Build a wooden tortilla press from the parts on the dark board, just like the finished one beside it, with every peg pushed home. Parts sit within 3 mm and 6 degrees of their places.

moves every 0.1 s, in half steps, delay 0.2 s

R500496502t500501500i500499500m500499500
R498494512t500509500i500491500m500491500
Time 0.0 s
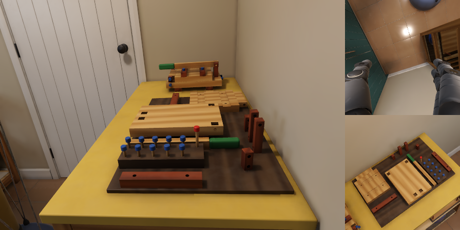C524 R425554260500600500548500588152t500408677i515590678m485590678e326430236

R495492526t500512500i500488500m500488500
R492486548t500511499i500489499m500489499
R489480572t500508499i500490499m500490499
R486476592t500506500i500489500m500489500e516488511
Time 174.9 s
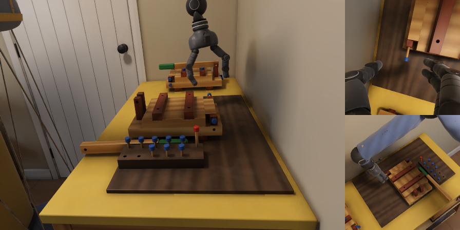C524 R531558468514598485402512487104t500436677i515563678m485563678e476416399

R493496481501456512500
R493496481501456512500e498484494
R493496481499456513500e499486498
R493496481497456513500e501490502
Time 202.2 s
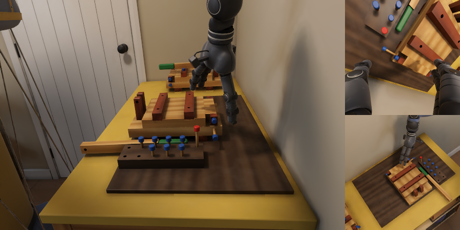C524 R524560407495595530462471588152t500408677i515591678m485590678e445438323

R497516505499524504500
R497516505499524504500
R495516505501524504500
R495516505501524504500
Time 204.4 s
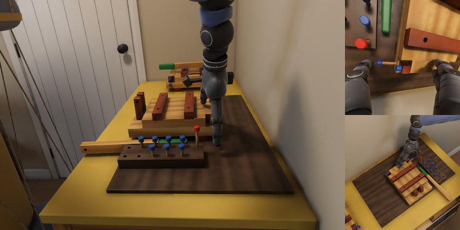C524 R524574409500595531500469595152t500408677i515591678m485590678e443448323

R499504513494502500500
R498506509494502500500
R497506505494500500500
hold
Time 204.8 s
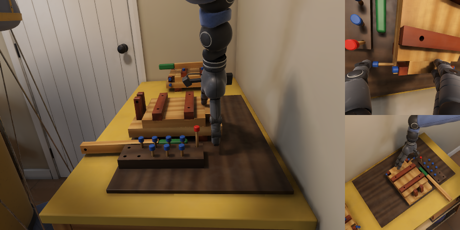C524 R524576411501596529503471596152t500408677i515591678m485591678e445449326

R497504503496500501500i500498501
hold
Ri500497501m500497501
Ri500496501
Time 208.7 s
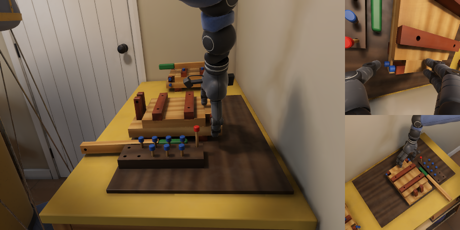C524 R524575413499592540500460592111t500432677i515566678m485567678e442451323

R498488501t500508500i500491500m500491500
R496478501t500512500i500488500m500487500
R494464500501500498500i500488500m500487500e495480487
R491454496502498493500t500506500i500488500m500487500
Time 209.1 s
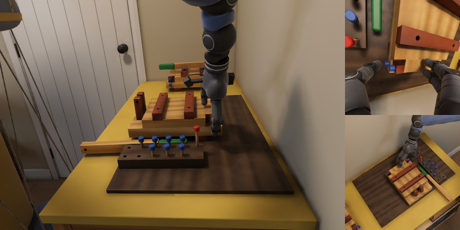C524 R524573413499592540500460592097t500439677i515559678m485559678e441450322

R485450491503498489500t500504500i500488500m500488500
R479452491503498487500t500505500i500488500m500488500
R478454487504500484500t500507500i500488500m500488500
R476456486504500483500t500511500i500488500m500488500
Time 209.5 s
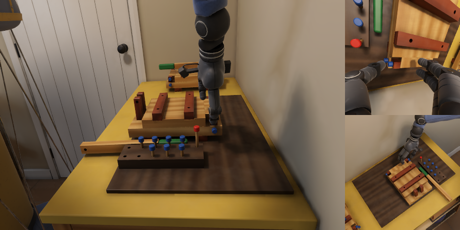C524 R522563411506591542496458591076t500446677i515545678m485544678e436445314

R468468481504498483500t500512500i500488500m500488500
R465476478506498482500t500512500i500488500m500488500
R462488473508498482500t500512500i500488500m500489500
R458494472508498482500t500512500i500495500m500495500
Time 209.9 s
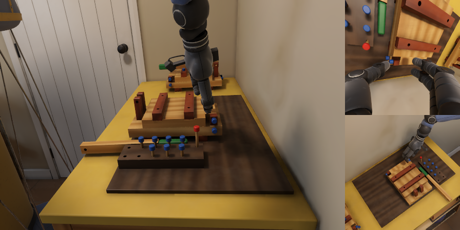C524 R516556407517588544490457590048t500460677i515530678m485530678e424442302

R455500470508498483500t500513500i500496500m500496500
R455498470506498484500t500505499i500495499m500495499
R455500468506498482500t500503500i500498500m500498500
R455498470508498482500t500505498i500497499m500497499
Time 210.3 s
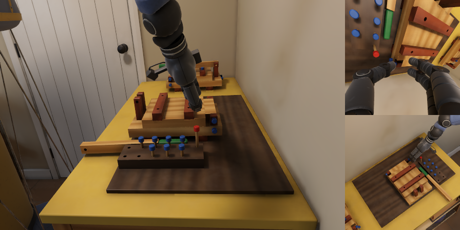C524 R507556400528582549482454587025t500474676i515522678m485522678e410441292

R455498470508498482500t500512496i500493498m500493498
R455498468506498482500t500501500i500499500m500499500
R455500468506500482500t500497502i500503501m500503501
R455500470508500483500
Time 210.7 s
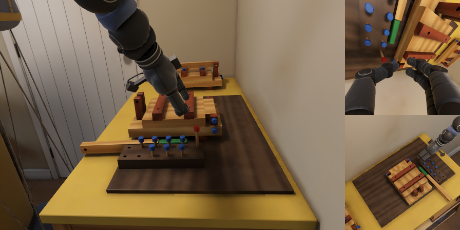C524 R498556393538576553475454585016t500480675i515519677m485518677e396439283

R455500470508498483500
R457498470508498482500
R458504472508498482500
R460510473506498482500
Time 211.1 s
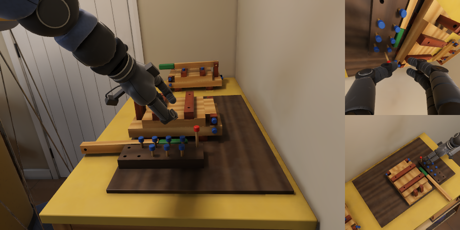C524 R490556387546569556469453583023t500476677i515522678m485522678e384435278

R468520479508498482500
R476532486508500482500
R478542487508500483500
R481544489508498483500e513528509
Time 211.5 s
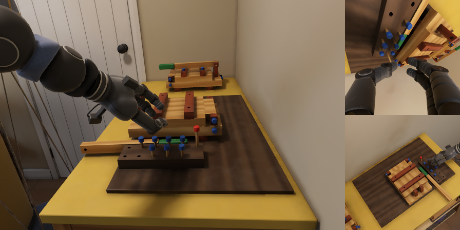C524 R484561382553560560462454580023t500476677i515522678m485522678e378435276

R481544490508498483500
R483538492506500484500
R484530494505500488500
R489518497504500493500
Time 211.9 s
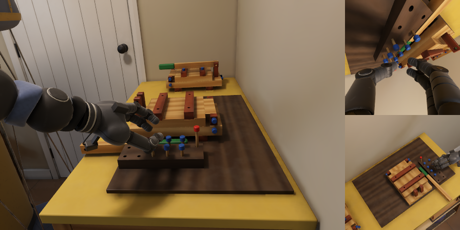C524 R480570379559550564456454577023t500476677i515522678m485522678e380441277

R495508497
hold
hold
hold
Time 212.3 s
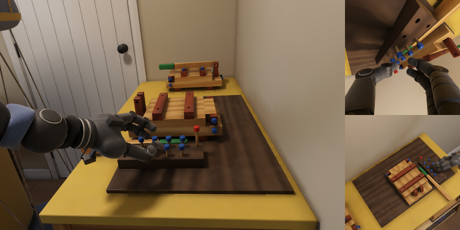C524 R479573379560547565454454576023t500476677i515522678m485522678e381443278

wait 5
R497502503
R496510501
R496516501500502500500
R496520501
R496518501
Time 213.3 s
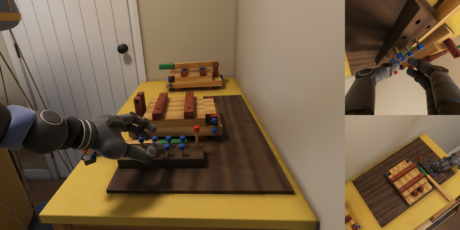C524 R479574379560547565454454576023t500476677i515522678m485522678e381445279

R498510501
R499502502
hold
hold
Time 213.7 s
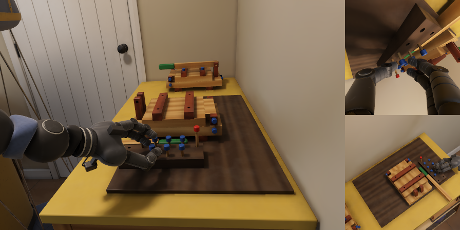C524 R479578379561547564455454576023t500476677i515522678m485522678e382447280

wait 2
R498498501t500505500i500496500m500496500
hold
Rt500505500i500496500m500496500
R497498503t500505500i500496500m500496500
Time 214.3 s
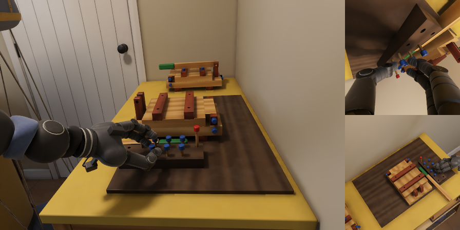C524 R479578379561547564455454576017t500480677i515520678m485519678e382447280

Rt500505500i500496500m500496500
Rt500505500i500495500m500496500
Rt500499500i500501500m500496500
Ri500500499m500496500
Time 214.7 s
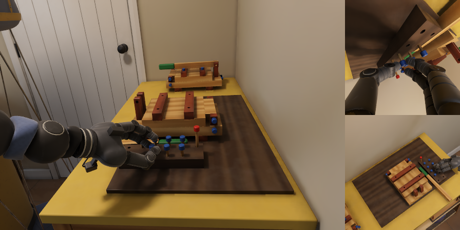C524 R479578379561547564455454576008t500485677i515517679m485514678e382447280

Rt500499499m500496500
R498494501m500496500
R498486501m500496500
R499476502t500504498i500497499m500498499
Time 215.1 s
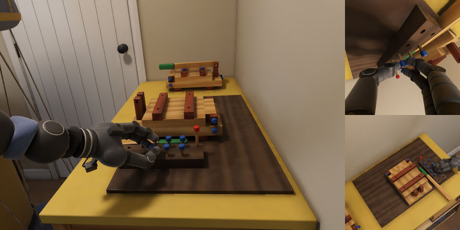C524 R479578379561547564455454576008t500483676i515517678m485510678e382447280

R499458502t500513495i500491497m500493496
R498438501t500520491i500484494m500487493
R499416502498500501500t500519491i500482493m500487494
R502402508496500501500i500480492
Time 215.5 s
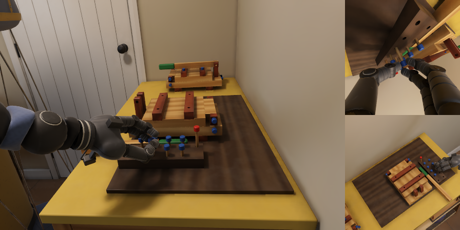C524 R479570379561547564455454576000t500488675i515517678m485503674e379442277

R511408526491496504500
R525426547484492510500
R540454576473490517500t500516493
R552476596464488522500e577520528
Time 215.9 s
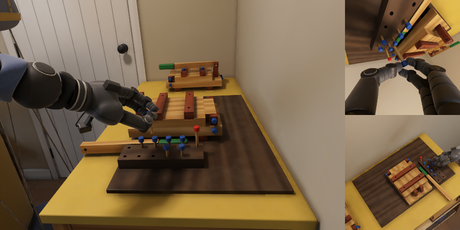C524 R483551386556556561455459579000t500489674i515517678m485500674e375432275

R553488602460486523500e608532544
R553490600460486523500i500479491e628530558
R549490595464486522500
R542494584466488519500
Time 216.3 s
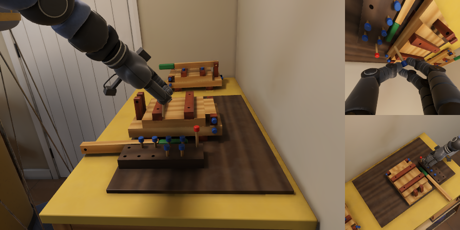C524 R492550403543575550453472584000t500489675i515518678m485500674e395438283

R540494581468490519500
R537494579469490516500
R539494577469492514500
R537496577469492514500
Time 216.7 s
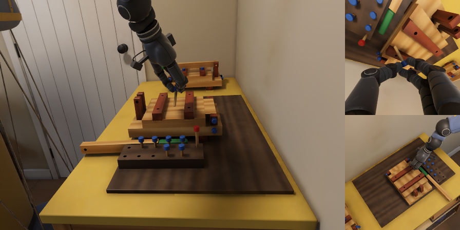C524 R502550421528591532448486584000t500489675i515518678m485500674e422442301

R534498576471492514500e620492628
R534498576470492512500
R534498574470492510500
R532498574469492508500i500478491m500493497
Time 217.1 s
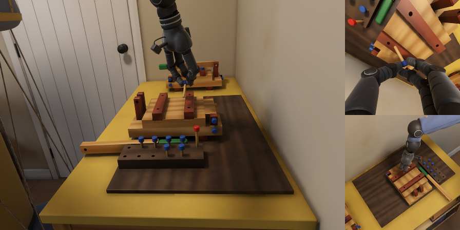C524 R509550434519597516444498583000t500489675i515518678m485500674e447440327

R534498574469492506500
R532500574469492506500
R532500574469492508500
R529502571469492508500e556478667
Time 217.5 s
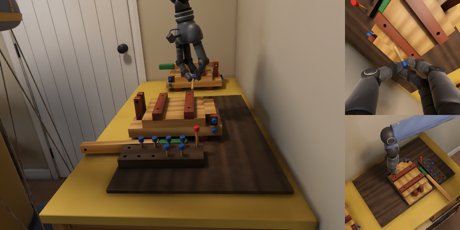C524 R517549448514599495439512578000t500489675i515517678m485500674e465438357

R528500567470492506500e545462664
R526500561474492505500e532452655
R523498558476492504500e525452659
R525500558476492504500e513458662
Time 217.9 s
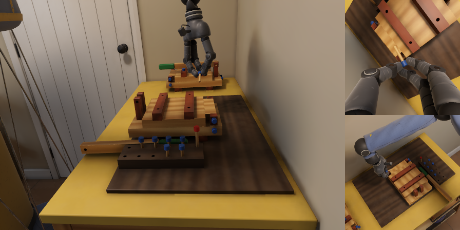C524 R525550463509596474432525569000t500489675i515517678m485500674e475430391

R524506554476494504500i500477490m500493496e500476661
R524516552478494504500e489494658
R521530548480494503500e480516654
R517552541484494502500e473532643
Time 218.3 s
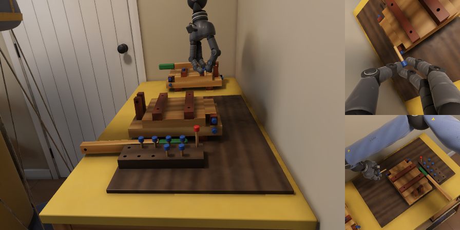C524 R530552472507592461429532562000t500489675i515517678m485500674e475423424

R507582527490496501500e471562613
R501604510e472584575
R498608499e474592550
R496592491499498498500e478586526
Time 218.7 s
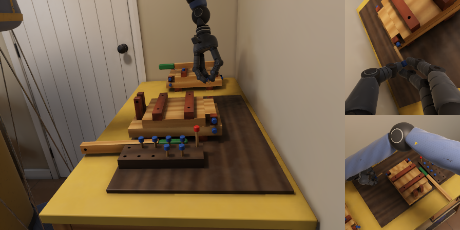C524 R533568478506588453427536558000t500489675i515517678m485500674e470433447

R492564486e488560509
R493534481
R494512485
R496502491
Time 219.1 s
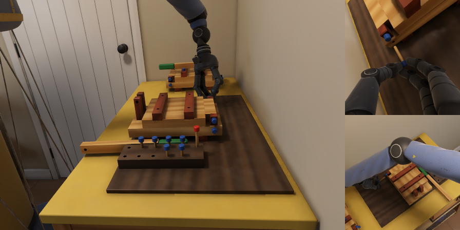C524 R532583475507588453426536557000t500489675i515517678m485500674e468444449

hold
hold
hold
hold
hold
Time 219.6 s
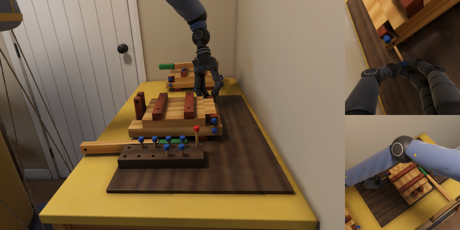C524 R532583474507588453426536557000t500489675i515517678m485500674e468444448

Rt500515493i500476489
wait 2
R496494499502502499500
R495490495
R496488491502502499500
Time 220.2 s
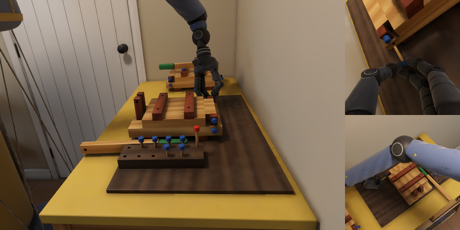C524 R532583474507588453427536557000t500489675i515517678m485500674e468444447

R496490493504502501500
R497496495
R497500495500502500500
R499504496
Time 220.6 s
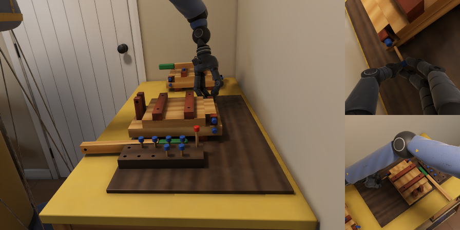C524 R532582472506589455427535559000t500489675i515517678m485500674e470442443

R499502496
R497500497
R497498495
R497498495
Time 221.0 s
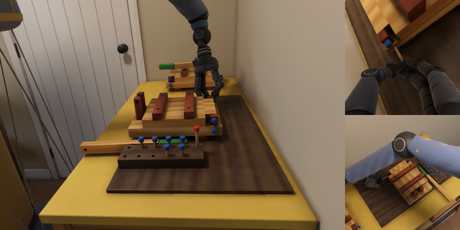C524 R532583471506589455428535559000t500489675i515517678m485500674e470443443

R496496493
R497496490
R497496490
R497498490
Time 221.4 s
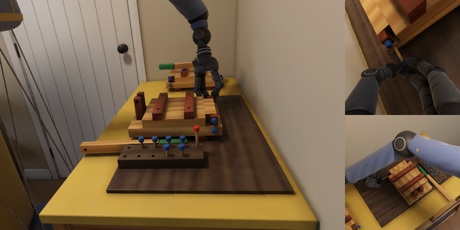C524 R532582471506589455428535559000t500489675i515517678m485500674e470442442

R497498490t500514494
hold
hold
hold
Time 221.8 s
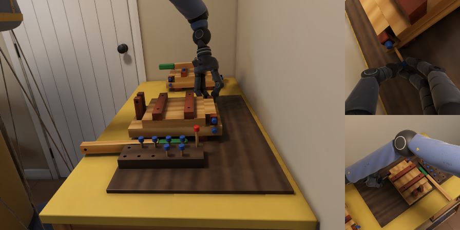C524 R532582471506589455428535559000t500489675i515517678m485500674e470442441

hold
hold
Ri500475488
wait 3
Rt500507497i500487495m500496498
R498498494t500501500i500499500m500499500
Rt500498500i500501500m500502500
Rt500497500i500502500m500503500
R498494499t500497500i500503500m500504500
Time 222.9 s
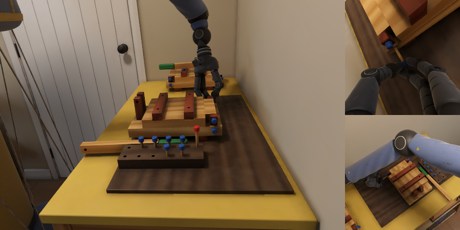C524 R532582470506589455428535559000t500488675i515519678m485500674e470442441

R497492503t500492501i500507500m500515502
R497484511t500483501i500517499m500528503
R494474518502498499500t500476501i500523499m500539502
R494464518502494499500t500473501i500525500m500533502
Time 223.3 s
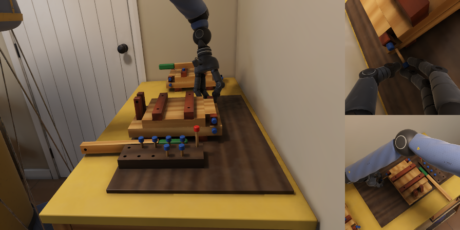C524 R532582470506589455428535560013t500481676i515525678m485510675e470441441

R495462514502490501500t500472500i500525500m500529501
R494468510505484503500t500473500i500525500m500525501
R495472503507478504500t500474499i500524499m500526500
R496476499507476504500t500475500i500521500m500521500
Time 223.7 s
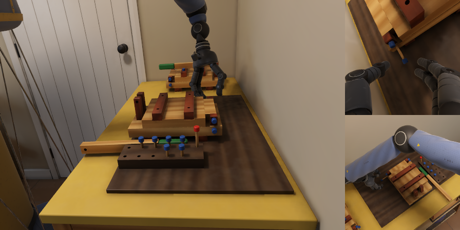C524 R532575473508590457424534556083t500448677i515555678m485551678e472434438

R498476499507476504500t500473500i500523500m500521501
R498478499508476506500m500520500e507468469
R495478497506476507500t500493500m500513499e505470470
R495476497506476507500t500496499e505472470
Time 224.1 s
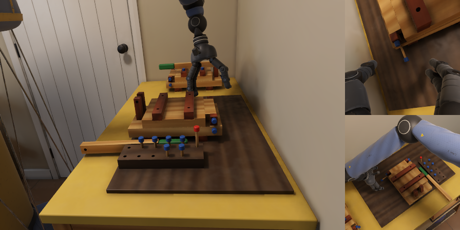C524 R531571473512592464414528543148t500413677i515586678m485582679e475426429

R496478499506474507500t500499500e504478466
R499476498506474507500e502476468
R497480497506476507500
R498476499506476507500
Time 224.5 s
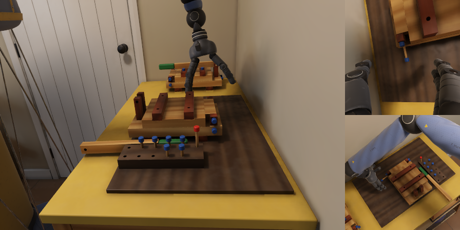C524 R531566473514595471406522525152t500408677i515590678m485590678e476419422

R496478499506476507500e505496464
R498478499506476507500e503508456
R497478497504476509500e501504465
R499478496504474509500
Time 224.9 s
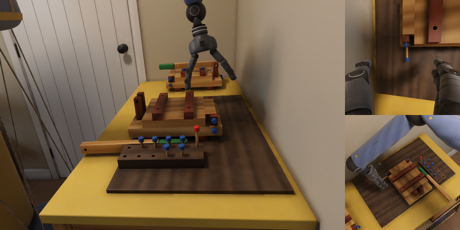C524 R531562472514596477402517510152t500408677i515590678m485590678e476416413

R498480499504474507500
R498476499504476507500
R497480497502476508500
R496486493503476510500
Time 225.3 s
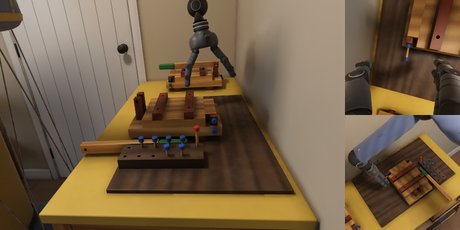C524 R531558471512598483401510489152t500408677i515590678m485590678e476412408

R495490489503474510500
R496492485500474508500
R495496483500474508500e500506484
R494498483500476508500e500524475
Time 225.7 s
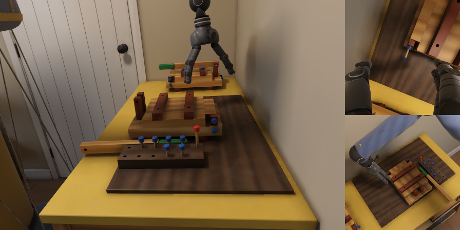C524 R531556469508599486404504471152t500408677i515590678m485590678e476409405

R493498481501476510500
R493496481501476510500
R495494483500476508500
R494498483498476509500
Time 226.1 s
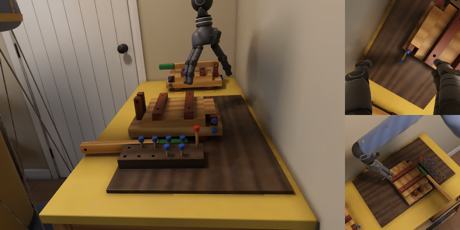C524 R530556465504599488411498455152t500408677i515590678m485590678e476410399

R494498483498474509500
R494498483498474507500e500512500
R495498483498474507500e500520494
R494500483496476509500e502520499
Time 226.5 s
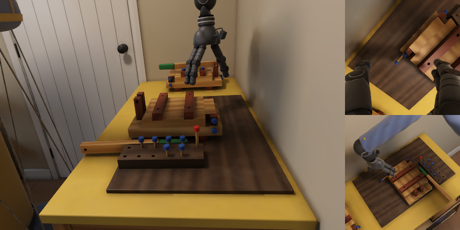C524 R529556461500599487421493439152t500408677i515590678m485590678e476409398

R495500487496476509500e502514508
R494508493496474507500e502522514
R499508496496474507500
R498514499496476507500e504530522
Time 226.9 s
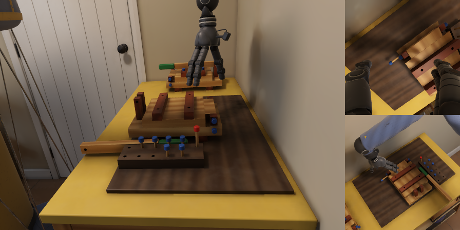C524 R528557458497599485436486424152t500408677i515590678m485590678e476412398

R496516499494476508500
R495516497493476506500
R496516501495474505500
R498514499493474506500
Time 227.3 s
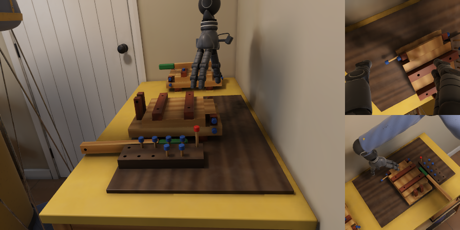C524 R528561457494598481450480415152t500408677i515590678m485590678e476415403

R498516499493476506500
R496516501493476506500e501528535
R496516499493476506500e500540525
R496518499493476504500e499534527
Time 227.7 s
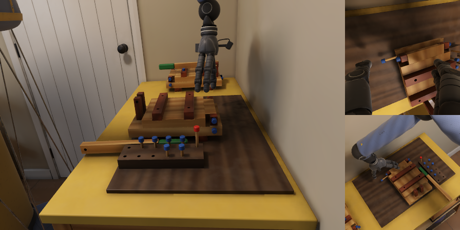C524 R528564456494597476468475409152t500408677i515590678m485590678e476418410

R498520499495480503500e500526533
R496524501497486503500e499528529
R496528501496492501500
R498522501498496499500
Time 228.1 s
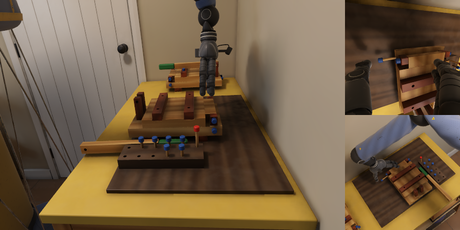C524 R528569456494595471484470406152t500408677i515590678m485590678e476423414

R498514501
hold
R496500501
hold
